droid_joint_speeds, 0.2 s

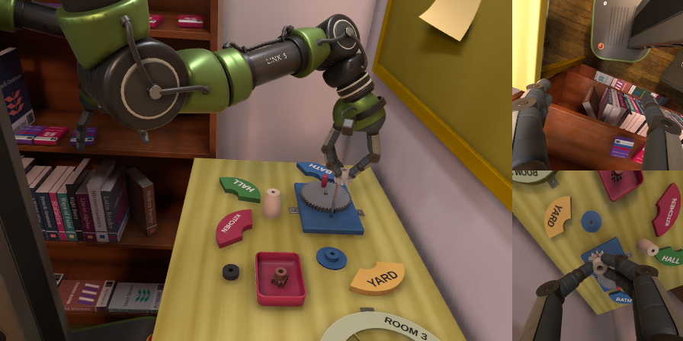R joints -22 9 89 -35 -78 -118, 544 -99 979, 0 -1 -100, -78 62 0, 10, tips 0 -13 145, 12 13 146, -12 14 147. L joints 0 -46 121 0 -109 0, 107 221 913, 10 0 -100, -100 0 -10, 126, tips 0 75 145, 12 -74 147, -12 -74 147. Torso joints 815. Camera 174 -642 1339, 28 81 -51, 96 -28 7

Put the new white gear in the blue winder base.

[-0.17, 0.26, -0.46, -0.04, 0.12, 0.19, 1.00, 0.000, 0.000, 0.000, 0.000, 0.000, 0.000, 0.000, 0.000, 0.000, -0.01, 0.00, 0.00, 0.01, 0.00, 0.01, 0.00, 0.000, 0.000, 0.000, 0.000, 0.000, 0.000, 0.000, 0.000, 0.000, 0.000]
